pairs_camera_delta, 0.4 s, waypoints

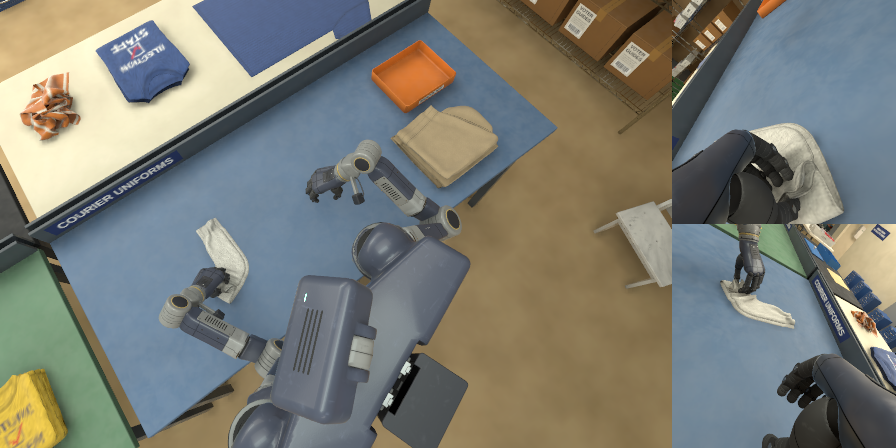R -31 -82 1136, 1 34 94, -100 7 -1, 44, tips 15 17 124, 21 76 125, 4 76 125, -13 77 122, -28 79 109. L -371 203 1195, -1 33 94, -35 88 -31, 18, tips 16 -32 123, 21 -64 125, 4 -65 125, -13 -63 122, -27 -65 110. Base. Camera 2016, -1 -33 -94

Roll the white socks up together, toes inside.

R: position x=+0 y=+0 z=+0 grip=+1 thumb thumb_x=+0 thumb_y=+0 thumb_z=+0 index index_x=+0 index_y=+0 index_z=+0 middle middle_x=+0 middle_y=+0 middle_z=+0 ring ring_x=+0 ring_y=+0 ring_z=+0 little little_x=+0 little_y=+0 little_z=+0 | L: position x=+0 y=+0 z=-1 grip=-1 thumb thumb_x=-1 thumb_y=-2 thumb_z=+0 index index_x=-1 index_y=+1 index_z=+0 middle middle_x=+1 middle_y=+2 middle_z=+0 ring ring_x=+0 ring_y=+4 ring_z=+0 little little_x=+0 little_y=+4 little_z=-1 | base forward=+0 left=+0 turn_left=+0.0
